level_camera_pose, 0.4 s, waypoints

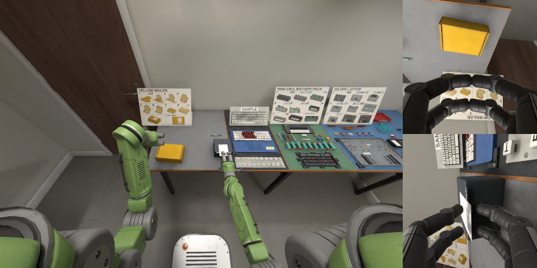R 151 737 464, -2 26 97, 0 97 -26, 18, tips 18 -17 147, 18 17 147, -18 18 147, -18 -18 147. L -233 525 416, -4 82 56, -100 0 -7, 0, tips 18 8 130, 18 -5 130, -18 -8 130, -18 6 130. Base. Camera 814, 0 75 66, 100 0 0
R538684366498526597500597474018t500500500i500500500m500500500r500500500 L442631354496582556400500493000t500500500i500500500m500500500r500500500 B500500500

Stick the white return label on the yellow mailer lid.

R538684366498526597500597474002t500509500i500493500m500491500r500507500 Lt500499499i500502498m500503499r500497499
